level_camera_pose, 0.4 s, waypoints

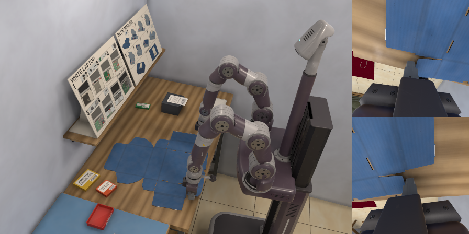R 205 1346 1482, 1 100 0, 19 0 98, 0. L 131 1346 1086, 1 100 0, 18 0 98, 0. Base. Camera 2174, 3 62 78, 100 -4 0
R551837620501600500519500598000 L533836522501600500518500598000 B500500500

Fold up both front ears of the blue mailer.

R551839618500600500519500598000 L533839523500600500519500598000
